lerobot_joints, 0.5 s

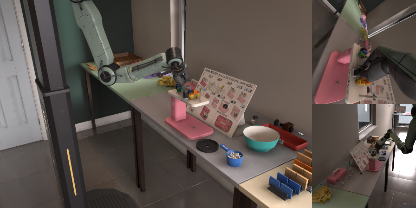R joints 47 9 104 47 -103 -102, 501 -221 1041, 37 -11 -92, 44 90 7, 0, tips 18 47 148, 22 66 150, 8 53 78, -13 51 69. Torso joints 833. Base. Camera -298 -1374 1549, 44 81 -39, 87 -49 -3
{"j1.pos": 46.6, "j2.pos": 9.5, "j3.pos": 103.8, "j4.pos": 47.3, "j5.pos": -102.6, "j6.pos": -102.0, "grip.pos": 0, "thumb_x.pos": 18.1, "thumb_y.pos": 46.8, "thumb_z.pos": 148.2, "index_x.pos": 22.2, "index_y.pos": 66.4, "index_z.pos": 150.4, "middle_x.pos": 8.2, "middle_y.pos": 53.3, "middle_z.pos": 77.8, "ring_x.pos": -13.3, "ring_y.pos": 50.9, "ring_z.pos": 69.3, "t1.pos": 832.5, "forward.pos": 0.0, "left.pos": 0.0, "turn_left.pos": 0.0}

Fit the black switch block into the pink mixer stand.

{"j1.pos": 46.5, "j2.pos": 9.8, "j3.pos": 104.8, "j4.pos": 47.3, "j5.pos": -103.7, "j6.pos": -101.0, "grip.pos": 0, "thumb_x.pos": 20.1, "thumb_y.pos": 56.4, "thumb_z.pos": 145.4, "index_x.pos": 23.8, "index_y.pos": 55.6, "index_z.pos": 146.4, "middle_x.pos": 8.2, "middle_y.pos": 54.3, "middle_z.pos": 76.4, "ring_x.pos": -13.3, "ring_y.pos": 51.9, "ring_z.pos": 67.9, "t1.pos": 832.6, "forward.pos": 0.0, "left.pos": 0.0, "turn_left.pos": 0.0}
